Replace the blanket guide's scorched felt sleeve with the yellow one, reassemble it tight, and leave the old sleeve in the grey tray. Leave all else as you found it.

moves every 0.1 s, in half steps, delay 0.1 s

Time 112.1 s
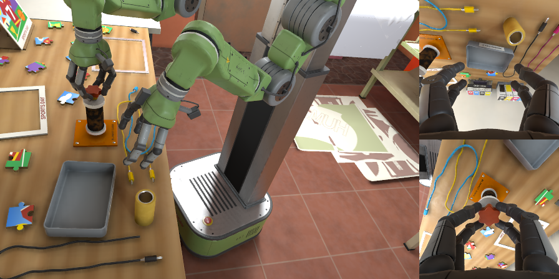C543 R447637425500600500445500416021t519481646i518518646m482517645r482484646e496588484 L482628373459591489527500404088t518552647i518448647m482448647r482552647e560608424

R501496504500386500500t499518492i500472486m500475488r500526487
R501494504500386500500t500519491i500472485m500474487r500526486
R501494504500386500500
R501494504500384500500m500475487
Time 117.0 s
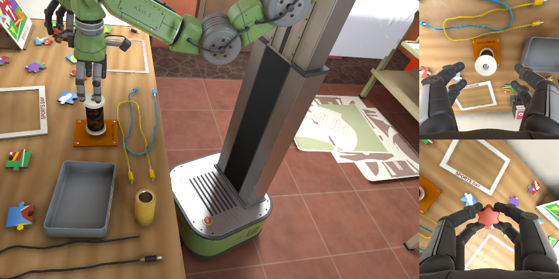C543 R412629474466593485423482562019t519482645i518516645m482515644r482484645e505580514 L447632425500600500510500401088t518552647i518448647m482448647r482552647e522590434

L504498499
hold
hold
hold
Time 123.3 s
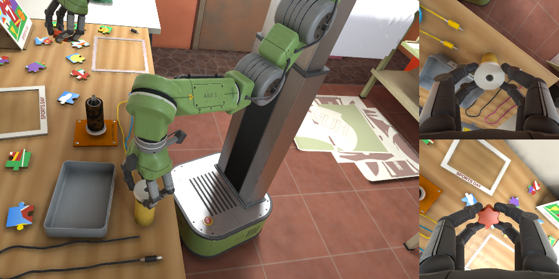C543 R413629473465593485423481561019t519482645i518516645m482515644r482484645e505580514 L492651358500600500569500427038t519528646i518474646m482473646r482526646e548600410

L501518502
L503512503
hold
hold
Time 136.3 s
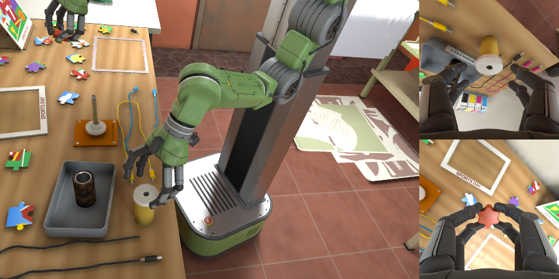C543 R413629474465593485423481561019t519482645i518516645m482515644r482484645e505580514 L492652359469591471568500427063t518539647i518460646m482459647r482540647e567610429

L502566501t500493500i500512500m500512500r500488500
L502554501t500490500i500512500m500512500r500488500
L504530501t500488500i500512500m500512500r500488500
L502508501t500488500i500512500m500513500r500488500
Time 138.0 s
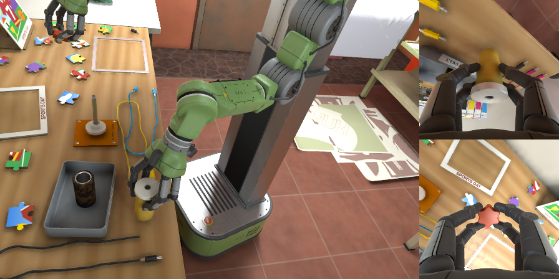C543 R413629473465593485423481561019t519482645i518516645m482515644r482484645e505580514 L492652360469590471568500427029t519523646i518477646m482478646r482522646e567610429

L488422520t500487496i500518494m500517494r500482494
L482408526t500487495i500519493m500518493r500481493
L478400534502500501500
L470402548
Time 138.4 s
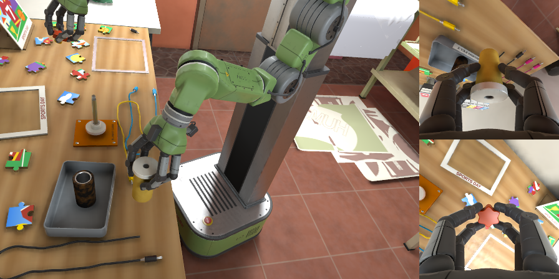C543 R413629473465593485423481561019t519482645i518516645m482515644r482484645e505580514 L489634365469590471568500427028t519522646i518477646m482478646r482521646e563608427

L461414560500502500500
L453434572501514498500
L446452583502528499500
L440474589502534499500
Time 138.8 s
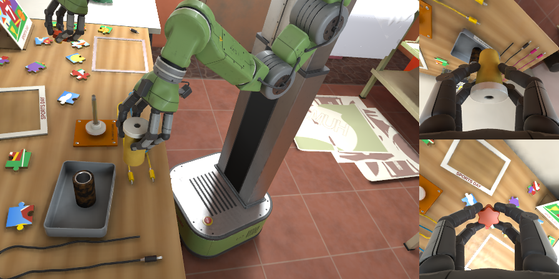C543 R413629473465593485423481561019t519482645i518516645m482515644r482484645e505580514 L479620379467591474561500421028t519522646i518477646m482478646r482521646e557605427

L437490593502534499500
L439498595502532499500
Re498498499 L439500593501532498500e465498513
L439500593501532498500
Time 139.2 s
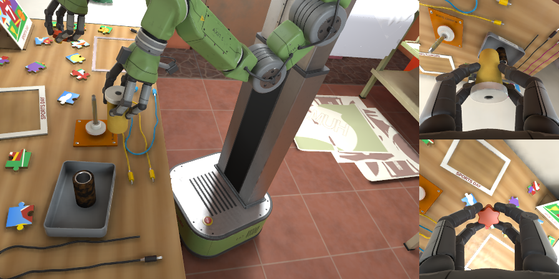C543 R413629473465593485423481561019t519482645i518516645m482515644r482484645e505580514 L467620396464591482544499410028t519522646i518477646m482478646r482521645e551603430

L441500594502532499500
L439498593502532501500
L442498590502530501500
L453498574502526501500
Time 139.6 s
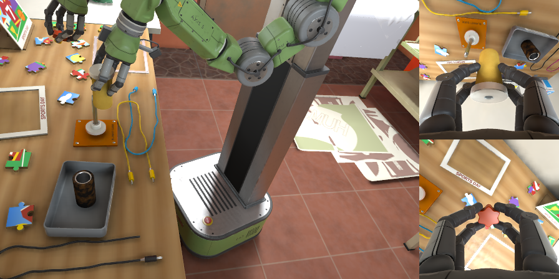C543 R413629474465593485423481561019t519482645i518516645m482515644r482484645e505580514 L454620415462592490522499403028t519522646i518477646m482478646r482521645e543601434

L466500555502520501500
L483500531
hold
hold
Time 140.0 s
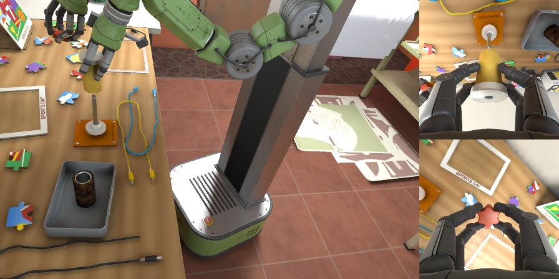C543 R412629474465593485423481561019t519482645i518516645m482515644r482484645e505580514 L448620426461592495511500401028t519522646i518477646m482478646r482521645e539600436

Li501520493m501518494r501482494
hold
hold
L502498499
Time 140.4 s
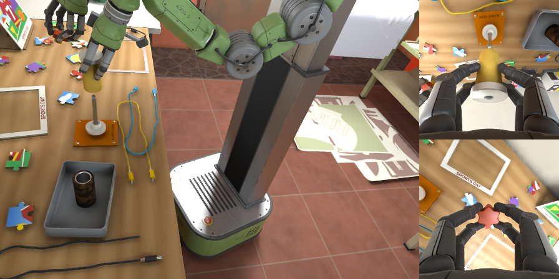C543 R413629474465593485423481561019t519482645i518516645m482515644r482484645e505580514 L448620425461592496511500401028t519522646i518477646m482478646r482521646e540600436

hold
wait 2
Re498490499 L504526499501500498500e512494501
L504558499499500496500e520500501
L504580499e524512502
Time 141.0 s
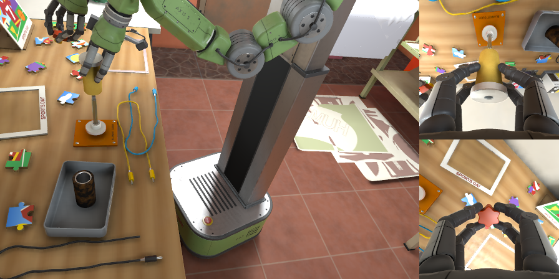C543 R412629474465593485423481561019t519482645i518516645m482515644r482484645e505578514 L448626425463593496511500401028t519522646i518477646m482478646r482521646e542599436

L504588499e524522502
L504582499
L504572499t499487496i501520493m501518494r501482494
L502554501i501520493m501518494r501482494
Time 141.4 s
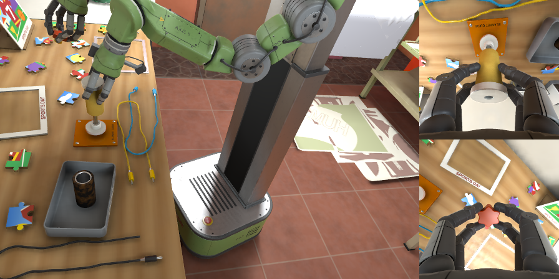C543 R413629474465593485423481561019t519482645i518516645m482515644r482484645e505579514 L448643425463593495511499401028t519522646i518477646m482478646r482521646e546603436

L502538501i501520493m501518494r501482494
L502530501i501520493m501518494r501482494
L504530501i501520493m501518494r501482494
L504530501i501520492m501518494r501482494
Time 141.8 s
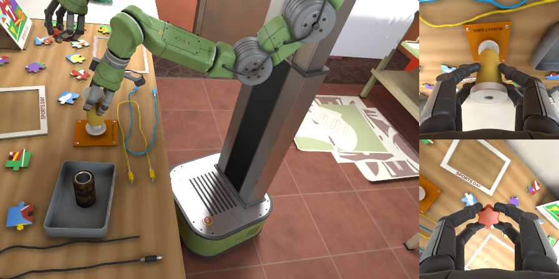C543 R413629474465593485423481561019t519482645i518516645m482515644r482484645e505579514 L448651425463593495511499401028t518522646i518478646m482478646r482521646e547604436

L504528501i501520492m501518494r501482494
L502518499i501520492m501518494r501482494
Li501520493m501518494r501482494
Li501520493m501518494r501482494
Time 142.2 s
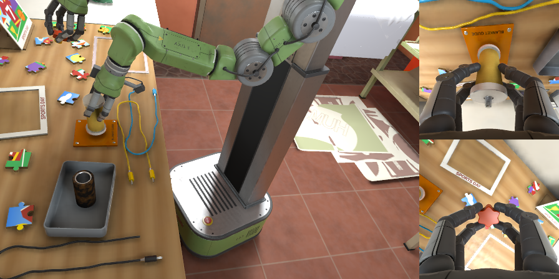C543 R413629474465593485423481561019t519482645i518516645m482515644r482484645e505579514 L448654425463593495511499401028t518522646i518478646m482478646r482521646e548605436

Li501520493m501518494r501482494
Lt500490497i501515495m501514496r501486496
Lt500497499i500505499m500505499r500495499
L504500501t500501500i500499500m500499500r500501500
Lt500501500i500499500m500499500r500501500
Lt500502500i500499500m500499500r500502500
Lt500502500i500498500m500498500r500502500
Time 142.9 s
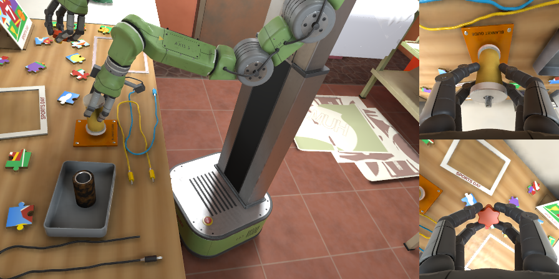C543 R413629474465593485423481561019t519482645i518516645m482515644r482484645e505579514 L448654425463593495511499401033t519524646i518476646m482476646r482524646e548605436

Lt500506500i500494500m500494500r500506500
Lt500511500i500488500m500486500r500512500
L504494499t500515500i500484500m500483500r500516500
L508472500t500512500r500514500
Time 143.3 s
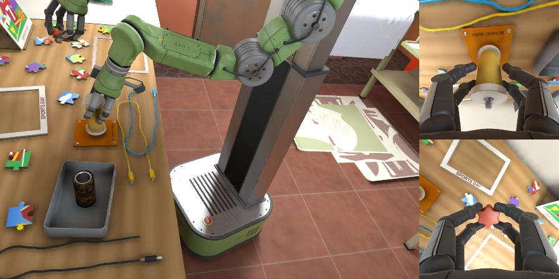C543 R413629474465593485423481561019t519482645i518516645m482515644r482484645e505579514 L448654425463593495511499401055t519536646i518465646m482465646r482534646e548605436

L514450502
L516432500t500503500
R505498497500498500500 L522430494
R515496481503492497500 L531436471500498500500
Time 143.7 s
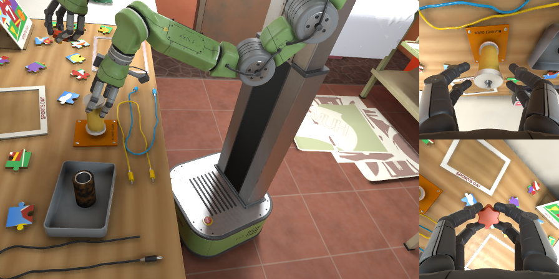C543 R413629473466593485423481561019t519482645i518516645m482515644r482484645e505579514 L451642425463593495511499401068t519543646i518458646m482458646r482543646e549604436

R529494460506486493500 L541450447500494500500
R546492436509480490500 L550468424499492502500
R557494420512474487500 L554480409499492502500
R561494415512470485500 L557486404499492502500
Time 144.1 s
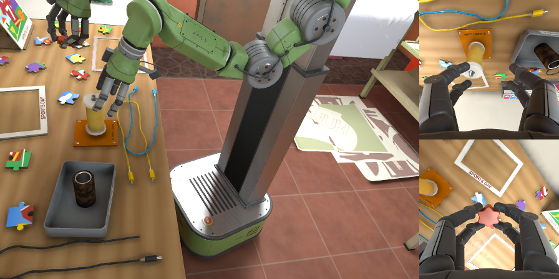C543 R423628460476596487413484546019t519482645i518516645m482515644r482484645e503576510 L462634408462592493516499401069t519543646i518458646m482458646r482543646e554604433

R561492415512470485500t499513495i500480491m500483493r500519492 L555486405499492502500
R560492417512470485500t499515493i500477489m500480490r500522490 L554484407499492502500
R560492417512470485500t499517492i500474487m500477489r500524488 L554484407499492502500
R560494417512470485500t499518492i500473486m500476488r500526487 L554486407499492502500
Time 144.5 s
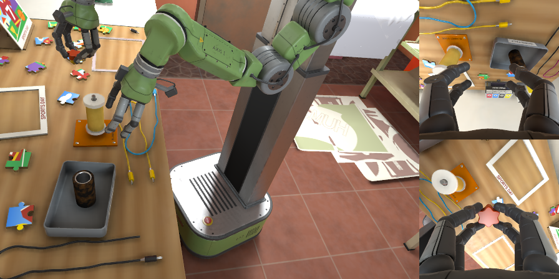C543 R435627442488599493404491525018t519482645i518516645m482514644r482485645e500571500 L473631388460591491522500402069t519543646i518458646m482458646r482543646e559605429

R560494417512472485500t499515493i500476488m500479490r500522489 L553486411499492504500
R556496422511472484500t499512495i500480491m500483493r500518492 L545488425498492501500
R549500433510474486500t499515494i500477489m500480491r500521490 L534490443498494501500
R532516457506484491500t499517493i500474487m500477489r500524488 L519494470
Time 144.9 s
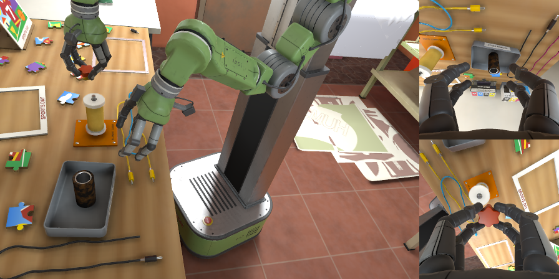C543 R446627426499600500400499506018t519482645i518516645m482514644r482485645e497566487 L481629373459591489526500403069t519543646i518458646m482458646r482543646e561604426

R516528479t499518492i500473486m500476488r500526487
R507522498
Rt499516493i500476488m500479490r500523489e499514502 Le491508494
Rt499511495i500482492m500485493r500517493
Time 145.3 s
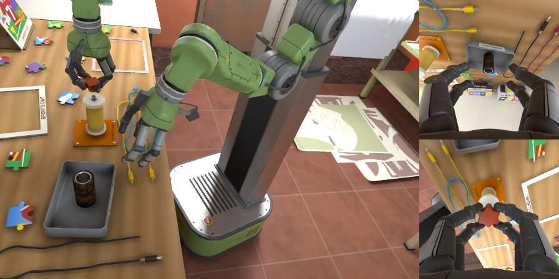C543 R447631425500600500400500505018t519482645i518516645m482514644r482485645e497567485 L482629373459591489526500404069t519543646i518458646m482458646r482543646e561604425

hold
hold
hold
hold
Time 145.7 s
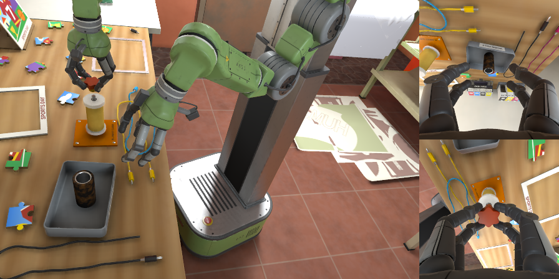C543 R447631425500600500400500505019t519482645i518516645m482515644r482485645e497568485 L482629373459591489526500404069t519543646i518458646m482458646r482543646e561605425

R501498504 L501498504
L500496506
hold
hold
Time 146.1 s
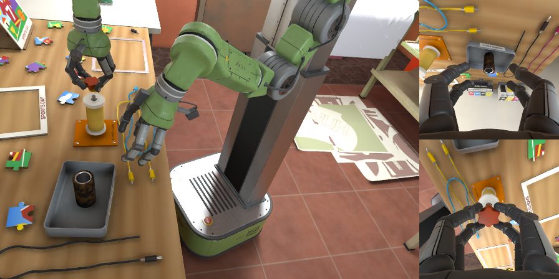C543 R447631425500600500400500505019t519482645i518516645m482515644r482485645e497568485 L481629374459591489526500404069t519543646i518458646m482458646r482543646e561605425

hold
R499518502
R499534504
R501536504 L499500502
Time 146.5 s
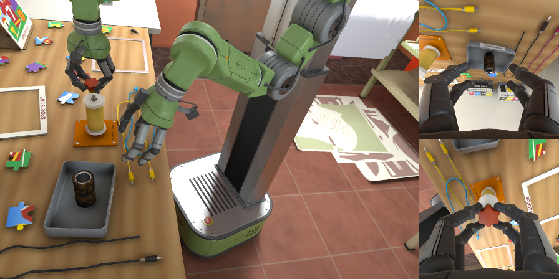C543 R447635425500600500400500505019t519482645i518516645m482515644r482485645e496569485 L481629373459591489526500404069t519543646i518458646m482458646r482543646e561605425

R501524502
R501512502 L501498502
hold
Rt500514495i500479491m500482492r500520491
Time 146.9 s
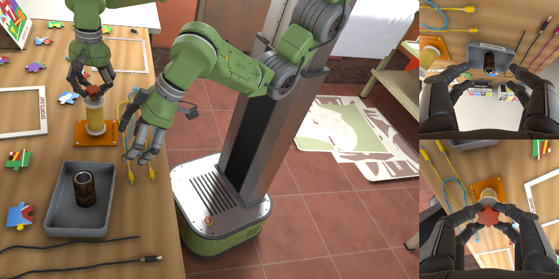C543 R447638425500600500400500505019t519481645i518516645m482514644r482484645e496571485 L482629374459591489526500404069t519543646i518458646m482458646r482543646e561605425

Rt500517494i500476489m500479490r500523489
R499502502500506500500t499519492i500473486m500476488r500526487
R499502502500546500500
R499502502500588500500
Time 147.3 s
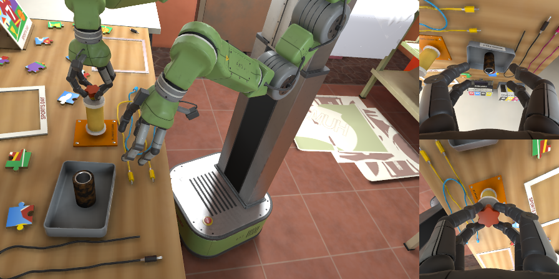C543 R447638425500600500403500526017t519482645i518516645m482514644r482485644e496571485 L481629374459591489526500404069t519543646i518458646m482458646r482543646e561605425

R499502502499612502500i500473487
R499502502499616502500
R500502500499618502500
R498502499500618500500
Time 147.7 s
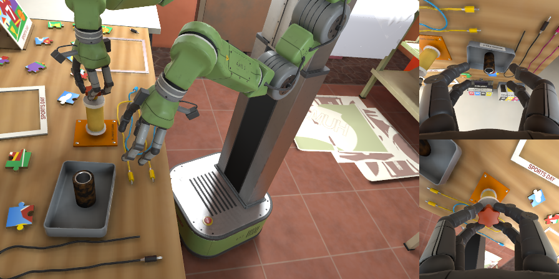C543 R448638425500600500444500583017t519483645i518516645m482514644r482485644e496575485 L482629374459591489526500404069t519543646i518458646m482458646r482543646e561605425

R498502501500618500500
R498502501500618500500
R496502501499618502500
R496502501499618502500
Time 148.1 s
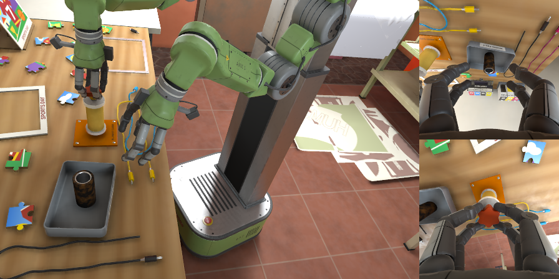C543 R448638425500600500534500594017t519483645i518516645m482514644r482485644e496578485 L482629374459591489526500404069t519543646i518458646m482458646r482543646e561605425

R495502503500618500500
R495502503500618500500
R495502503500618500500
R495502503500618500500e498504499
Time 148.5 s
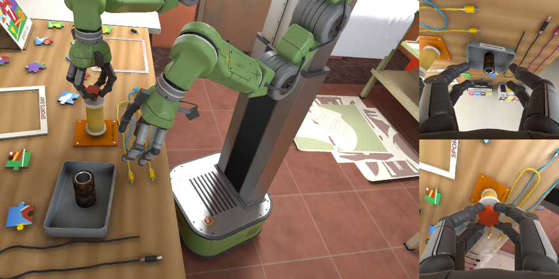C543 R448638425500600500588500547017t519483645i518516645m482514644r482486644e496582485 L482629373459591489526500404069t519543646i518458646m482458646r482543646e561605425

R495502505500618500500 Le495504495
R496502505500618500500
R496502505499618502500
R496502505499618502500
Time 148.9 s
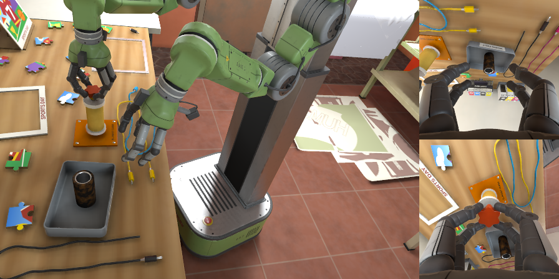C543 R447638425500600500594500467017t519483645i518516645m482514644r482486644e496583485 L481629373459591489526500404069t519543646i518458646m482458646r482543646e561605425

R496502505500618500500
R496502505500618500500
R498502506500616500500
R498502506500616500500
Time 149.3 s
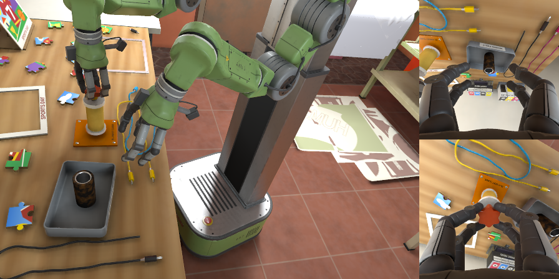C543 R447638425500600500539500408017t519483645i518516645m482514644r482486644e496586484 L481629373459591489526500404069t519543646i518458646m482458646r482543646e561605425

R498502506500618500500
R498502506499618502500
R498502506499618502500
R499502504500618500500
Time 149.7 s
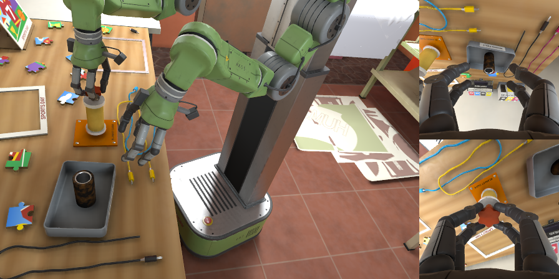C543 R447638425499600500458500409017t519483645i518516645m482514644r482485644e496588484 L481629373459591489526500404069t519543646i518458646m482458646r482543646e561605425

R499502504498618499500
R501502504500610500500
R499502504500572500500
hold
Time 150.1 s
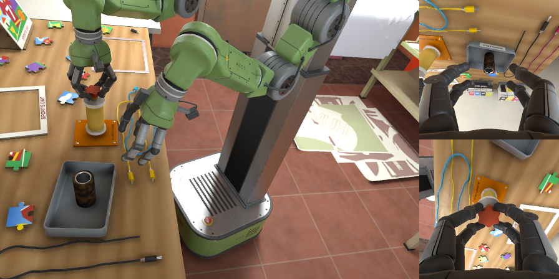C543 R447638425500600500409500459017t519483645i518516645m482514644r482485644e495589484 L481629374459591489526500404069t519543646i518458646m482458646r482543646e561605425

hold
hold
R499498502t499515493i500476488m500479490r500522489
R499494502t499505498i500489496m500492497r500509497
Rt499494501i500506500m500508501r500493501
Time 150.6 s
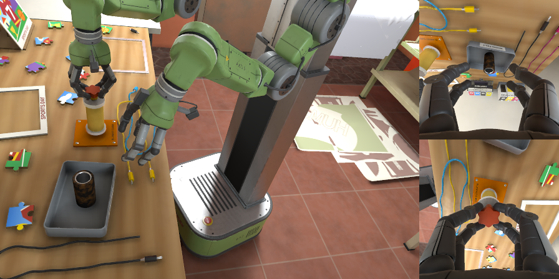C543 R447638425500600500408500461018t519482645i518516645m482514644r482484645e495589484 L481629373459591489526500404069t519543646i518458646m482458646r482543646e561605425

Rt499490502i500512502m500514503r500488502
Rt499490502i500513502m500515503r500487502
R503496505500494500500t499491502i500511502r500488502
R503498505500456500500t500496500i500503500m500503500r500494500
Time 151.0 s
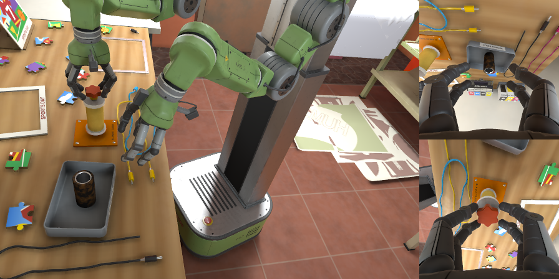C543 R447637425500600500410500457043t518470647i518529647m482529647r482471647e495589484 L481629373459591489526500404069t519543646i518458646m482458646r482543646e561605425

R501500502500412500500t500501500r500499500
R501500502500390500500r500502500
R501498502500386500500t500502500i500499500
R501498502500386500500
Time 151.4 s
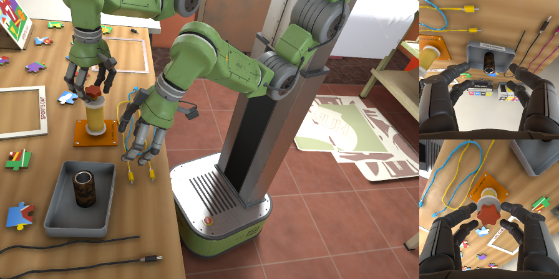C543 R447637425500600500466500406040t518472647i518528647m482528647r482472647e496588484 L481629373459591489526500404069t519543646i518458646m482458646r482543646e561605425

R501498502500384500500
R501498502500386500500
R501498502500386500500
R501500502500386500500e500482500 Le498502499
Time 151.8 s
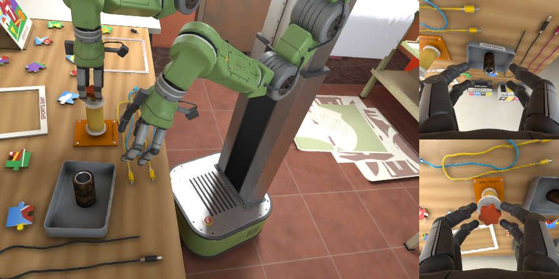C543 R447637425500600500546500411040t518472647i518528647m482528647r482472647e496586485 L481629373459591489526500404069t519543646i518458646m482458646r482543646e561605425

R499500502500384500500
R501498502500386500500
R501498502499386502500
R502498501499386502500
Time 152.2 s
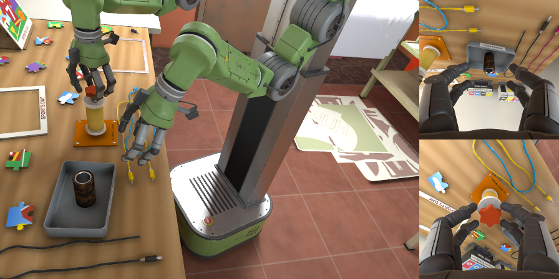C543 R447637425500600500593500463040t518472647i518528647m482528647r482472647e496583485 L481629373459591489526500404069t519543646i518458646m482458646r482543646e561605425

R501498502500386500500
R501498502500386500500
R501498502500386500500
R501498502500384500500
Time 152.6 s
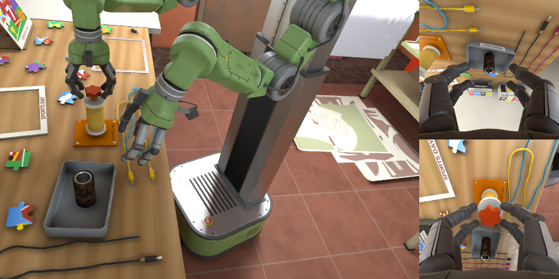C543 R447637425500600500590500543040t518472647i518528647m482528647r482472647e496581485 L481629373459591489526500404069t519543646i518458646m482458646r482543646e561605425

R501500502500386500500
R501500502500386500500
R501498502499386502500
R501498502499384502500
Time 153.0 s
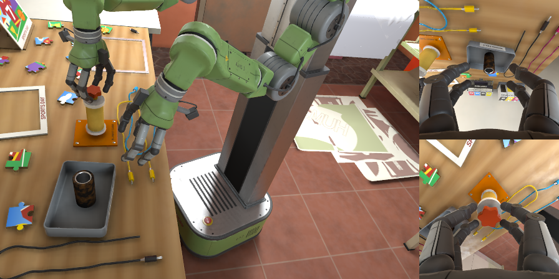C543 R447638425500600500530500595040t518472647i518528647m482528647r482472647e496578485 L481629373459591489526500404069t519543646i518458646m482458646r482543646e561605425

R501498502500384500500e499478498 Le498502499
R501498502500386500500
R501498502500388500500
R501500502500386500500
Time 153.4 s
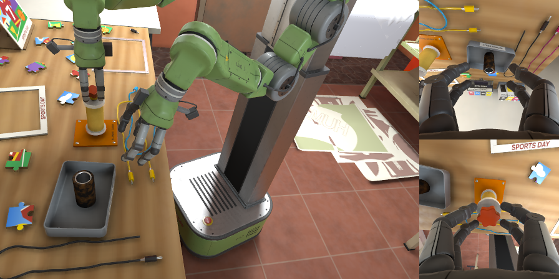C543 R447638425500600500442500581040t518472647i518528647m482528647r482472647e496575485 L481629373459591489526500404069t519543646i518458646m482458646r482543646e561605425

R499498502500384500500
R501498502500386500500
R501498502500392500500
R501498502500432500500
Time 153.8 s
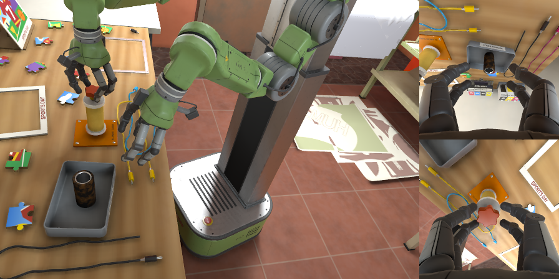C543 R447638425500600500402500517040t518472647i518528647m482528647r482472647e496572485 L481629373459591489526500404069t519543646i518458646m482458646r482543646e561605425

R501498502500472500500
hold
hold
Rt500504500i500497500m500497500r500503500
Rt500509500i500491500m500492500r500509500
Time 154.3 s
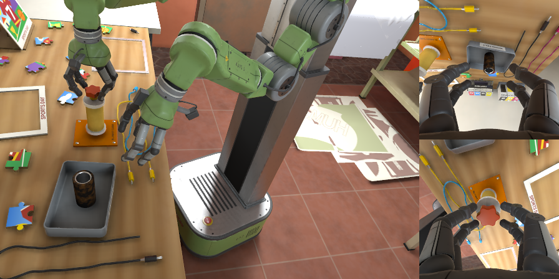C543 R447638425500600500401500512040t518472647i518528647m482528647r482472647e496571485 L481629373459591489526500404069t519543646i518458646m482458646r482543646e561605425

Rt500513500i500488500m500488500r500513500
R501498502499508502500t500512500i500488500m500488500r500513500
R501498502499546502500t500503499i500498499m500498499r500503499
R499500504500588500500t500509495i500489494m500490495r500512494
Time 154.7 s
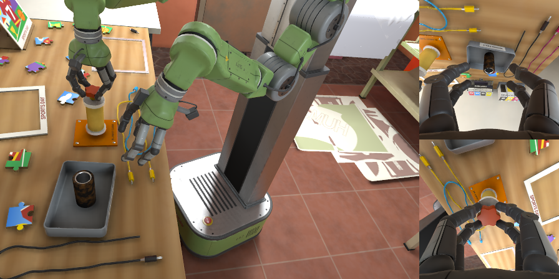C543 R447637425500600500402500517021t518481648i518519648m482519647r482481648e497572485 L481629373459591489526500404069t519543646i518458646m482458646r482543646e561605425

R497500503498612499500t500516492i500477489m500479490r500522489
R497498503498618499500t500521490i500473486m500474487r500527486
R499496504499618502500t500520491i500474488m500476489
R499496502499618502500i500475488r500526488
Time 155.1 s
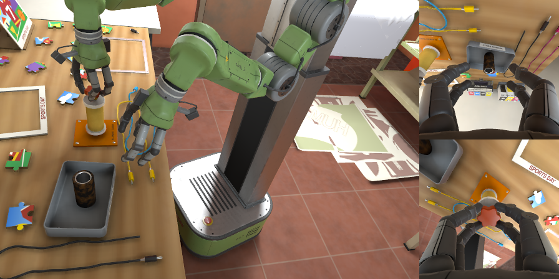C543 R447638425500600500443500582018t518482646i518517645m482517645r482483646e497576485 L481629373459591489526500404069t519543646i518458646m482458646r482543646e561605425

R498496501500616500500
R497496503500618500500r500525488
R497496503500616500500
R497496503499616502500e498508499
